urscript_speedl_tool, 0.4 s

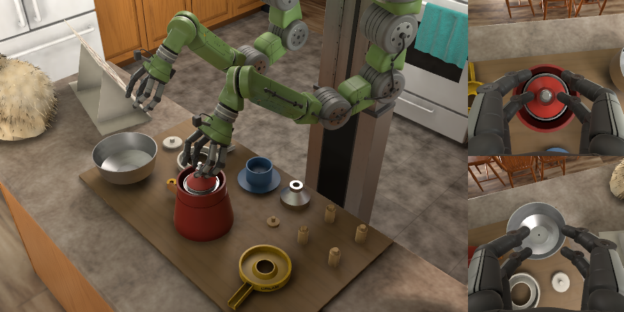R -295 808 1273, -57 76 -30, -47 0 88, 45, tips 18 -30 146, 18 31 147, -18 31 146, -18 -30 147. L -109 850 1013, -48 80 -36, -59 1 81, 42, tips 18 29 147, 18 -29 147, -18 -26 145, -18 25 145. Base. Camera 1057, -1 63 78, 100 1 0

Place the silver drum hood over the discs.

speedl(in_tool([0.000, 0.000, 0.000, 0.00, 0.00, 0.00]), a=5) # right
rq_move(165) # right
set_thumb([0.000, 0.000, 0.000]) # right
set_index([0.000, 0.000, 0.000]) # right
set_middle([0.000, 0.000, 0.000]) # right
set_ring([0.000, 0.000, 0.000]) # right
speedl(in_tool([0.007, -0.002, -0.008, 0.00, 0.00, 0.00]), a=5) # left
rq_move(170) # left
set_thumb([0.000, 0.000, 0.000]) # left
set_index([0.000, 0.000, 0.000]) # left
set_middle([0.000, 0.000, 0.000]) # left
set_ring([0.000, 0.000, 0.000]) # left
set_base([0.000, 0.000, 0.000])
